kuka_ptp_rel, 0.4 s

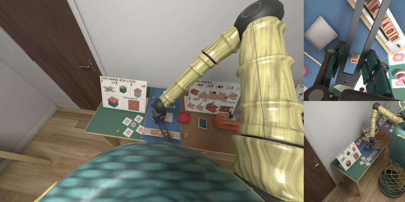R joints 116 15 35 131 -112 -42 -87, 513 -46 111, 14 -1 -99, -41 91 -7, 48. Torso joints 778. Base. Camera 126 1 820, 62 1 -78, 2 -100 0

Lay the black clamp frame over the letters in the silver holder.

PTP_REL {A1 0.59, A2 -10.28, A3 -1.70, A4 7.05, A5 -12.40, A6 -1.61, A7 -13.81}
GRIP(41.0)
SET_torso({t1 -1.1})
